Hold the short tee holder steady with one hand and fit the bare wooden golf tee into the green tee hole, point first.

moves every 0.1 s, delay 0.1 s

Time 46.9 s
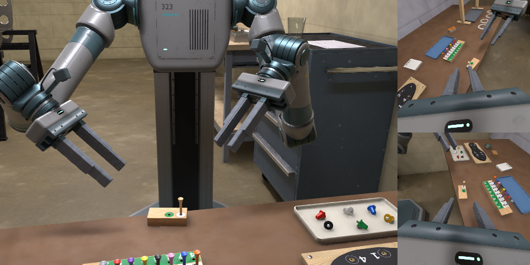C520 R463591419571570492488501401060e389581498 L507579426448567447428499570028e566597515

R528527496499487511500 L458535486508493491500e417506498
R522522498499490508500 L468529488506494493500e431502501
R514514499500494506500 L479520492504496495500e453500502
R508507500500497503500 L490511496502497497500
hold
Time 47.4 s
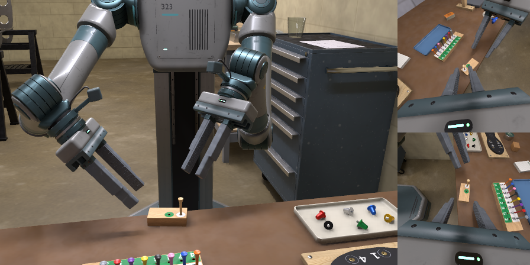C520 R470599418564576500499500400060e397578492 L496589422456574449424500565028e541598515

hold
L500499501
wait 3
R501498502 L501498502
L502498502
R501498502
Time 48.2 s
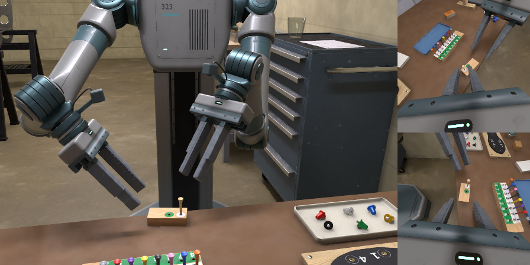C520 R470599418564576500499500400060e397578492 L496589422457574449423500564028e540599515

R501498502
hold
hold
R507507500 L497507496
R513515500 L493515490
R520524500 L489523485
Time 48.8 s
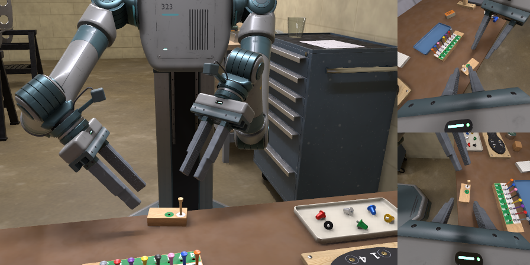C520 R472600418564577500499500400060e398578492 L495591421457574449424500564028e539599516

R523526500 L487526483
R521524500 L488523485
R516518500 L490517489
R510510501 L494510494
hold
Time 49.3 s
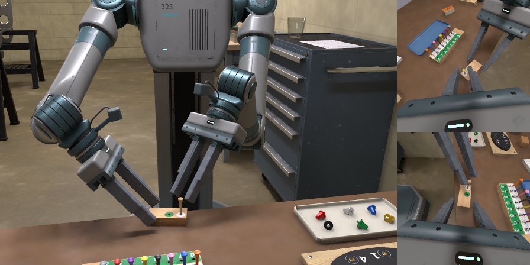C520 R479609418564576500499501400060e403581493 L491599415457574449424500565028e537599516

hold
hold
hold
R501499501500500500460
R501499501500500500460
R501499501500500500460
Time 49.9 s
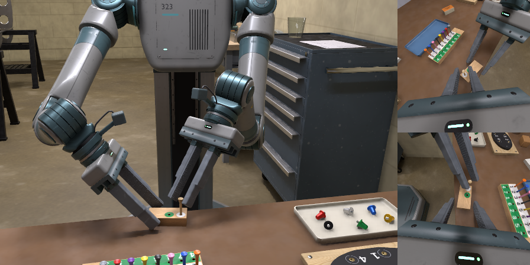C520 R479610418564576500499500400043e403582493 L491600415457574449424500564028e537599517

R500499501500500500490
R500499501499500500490
R500499501499500500490
hold
hold
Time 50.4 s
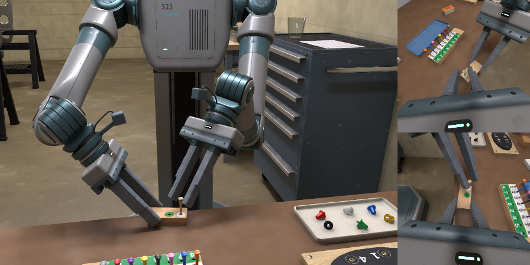C520 R479610418565576499499500400039e403582493 L491600415457574449424500564028e537599517

hold
hold
L501499501500501500472
hold
hold
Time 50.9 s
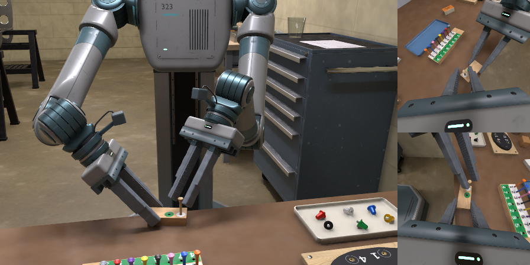C520 R479610418565576499499500400039e403582493 L491600415457574449424500565009e537599517

hold
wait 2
L501495501
L501491501
L500486501
L500484501e501494491
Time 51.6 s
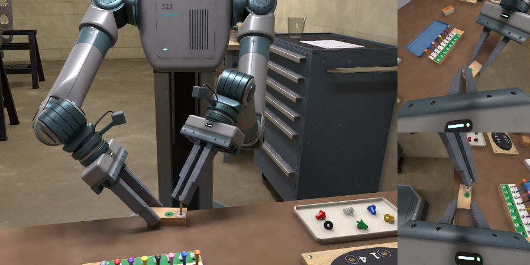C520 R479610418565576499499500400039e403582493 L491598415457574449424500565009e537598516

L498484501e500493491
L495486501e498494492
L490490501e494495495
L486494501e491496497
L486498501e492497499
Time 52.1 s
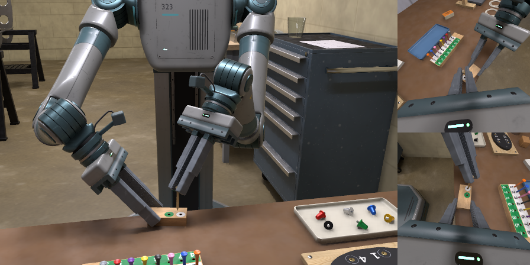C520 R479610418565576499499500400039e403582493 L488593415456574449424500565009e535596513

L488501501
L492502501
hold
hold
hold
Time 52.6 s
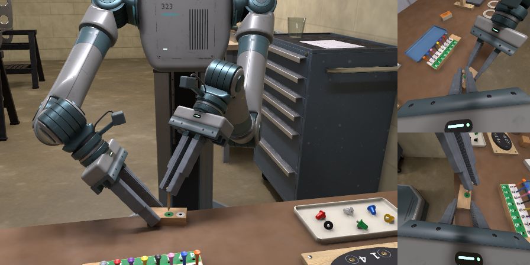C520 R479610418565576499499500400039e403582493 L485594415457574449424500565009e533596514

hold
L501500501
L501502502
L501504502
L501506502
L501506501
L501507501
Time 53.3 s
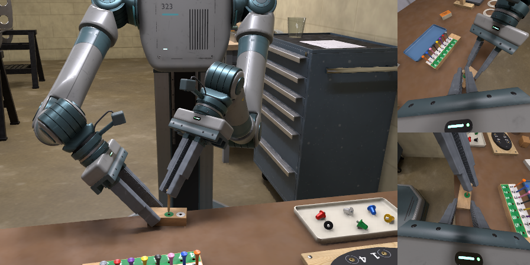C520 R479610418565576499499500400039e403582493 L485596415457574449424500565009e534597515

L501506501
L501507501
L501506501
L500506501
L500505501
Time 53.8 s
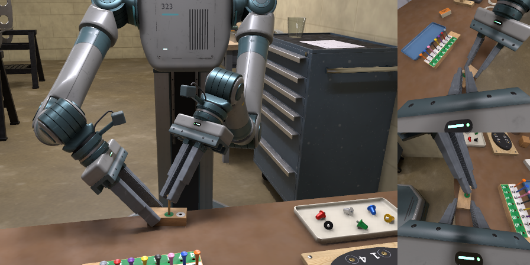C520 R479610418565576499499500400039e403582493 L485599415457574449424500565009e534598516

hold
L501502501
hold
hold
L501501501500499500512
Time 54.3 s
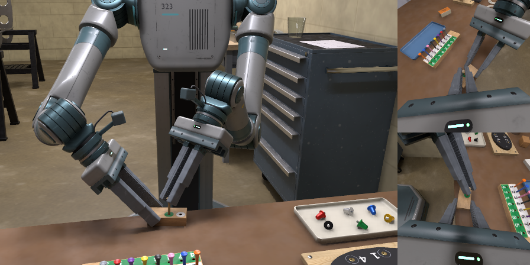C520 R479610418565576499499500400039e403582493 L485600415456574449424500565009e534599517

hold
hold
L500499501500500500500
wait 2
R501499501500500501521
hold
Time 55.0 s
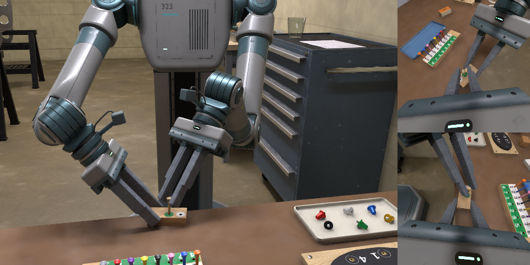C520 R479610418565576499499500400039e403582493 L485601415457574449424500565021e533599517

hold
R501498501500500500500
R498494501 L503495503
R492488501 L507489508
R483477500e492493496 L512478514e508499496
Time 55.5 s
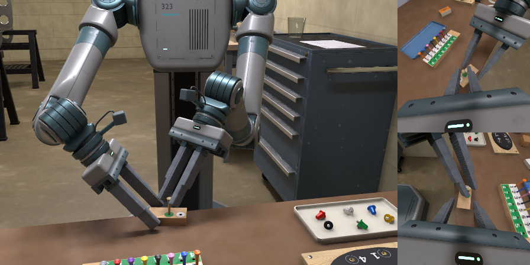C520 R479609418564577500499500400060e402581493 L485600416457574449424500565021e534599517

R475465501e487489495 L518466521
R471455501 L521457525
R469450501 L523451526
R472453501 L520453524
R477460501 L516460520
